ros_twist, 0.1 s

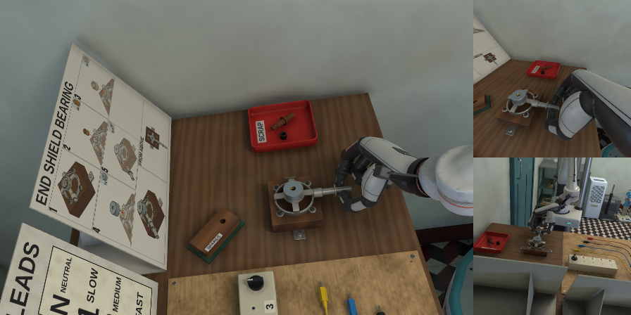R 640 -17 33, 56 4 -82, 9 -100 1, 1, tips 23 50 154, 26 81 157, 9 64 89, -15 61 80, -31 60 72. Base. Camera 686 548 835, 16 -63 -76, -99 -9 -14

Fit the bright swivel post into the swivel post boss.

twist: {linear: {x: -0.023, y: -0.001, z: 0.041}, angular: {x: 0.00, y: 0.00, z: 0.00}}
gripper: {position: 0.003}
thumb: {thumb_x: 0.005, thumb_y: -0.022, thumb_z: -0.006}
index: {index_x: -0.002, index_y: 0.023, index_z: -0.003}
middle: {middle_x: 0.000, middle_y: 0.000, middle_z: 0.000}
ring: {ring_x: 0.000, ring_y: 0.000, ring_z: 0.000}
little: {little_x: 0.000, little_y: 0.000, little_z: 0.000}
cmd_vel: {linear: {x: 0.000, y: 0.000}, angular: {z: 0.00}}
